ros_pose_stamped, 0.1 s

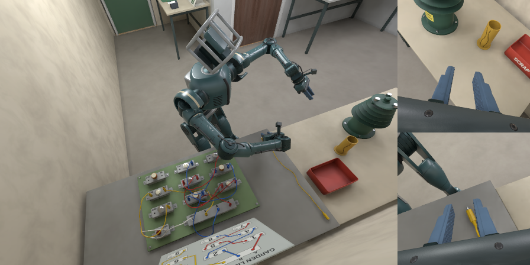R 414 49 85, -59 48 -65, 63 77 0, 31. L 510 379 205, 74 14 -65, 19 -98 0, 30. Base. Camera 578 -653 1005, -44 40 -80, 75 65 -9
right_pose: {position: {x: 0.4140, y: 0.0492, z: 0.0847}, orientation: {x: -0.305, y: -0.856, z: -0.140, w: 0.393}}
right_gripper: {position: 0.0313}
left_pose: {position: {x: 0.5103, y: 0.3794, z: 0.2048}, orientation: {x: -0.905, y: -0.086, z: -0.414, w: 0.039}}
left_gripper: {position: 0.0303}
base: {forward: 0.0000, left: 0.0000, turn_left: 0.000}

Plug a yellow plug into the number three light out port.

right_pose: {position: {x: 0.4139, y: 0.0562, z: 0.0477}, orientation: {x: -0.306, y: -0.856, z: -0.141, w: 0.391}}
left_pose: {position: {x: 0.5105, y: 0.3793, z: 0.2049}, orientation: {x: -0.905, y: -0.085, z: -0.414, w: 0.038}}
